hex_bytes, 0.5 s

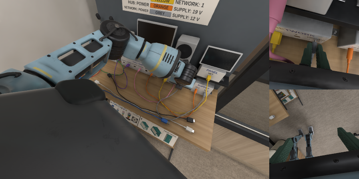R 417 203 -46, 0 100 0, 71 0 -70, 110. L 266 471 435, 28 82 49, 86 0 -50, 12. Base. Head 44 50. Camera 511, 0 77 64, 100 0 0

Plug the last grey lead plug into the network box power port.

8008008008008008000007F48027F67E37EF805FF7800800800800800
